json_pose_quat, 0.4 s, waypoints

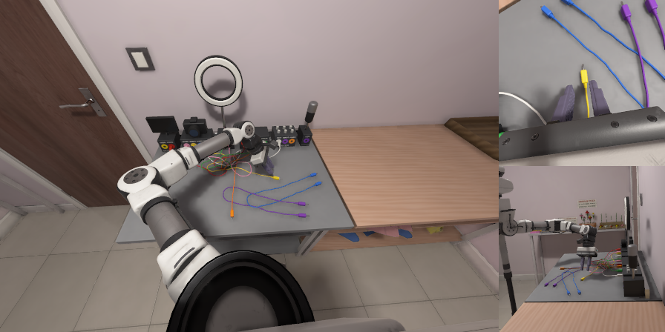R 724 -147 859, -15 -51 -85, -96 29 0, 26. Base. Camera 249 -7 1413, 67 -6 -74, -9 -100 0
{"arm": {"position": [0.724, -0.147, 0.859], "rotation": [0.221, 0.571, -0.774, 0.165], "gripper": 0.026}, "base": [0.000, 0.000, 0.000]}

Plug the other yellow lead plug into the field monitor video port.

{"arm": {"position": [0.714, -0.166, 0.816], "rotation": [0.230, 0.538, -0.796, 0.154]}}
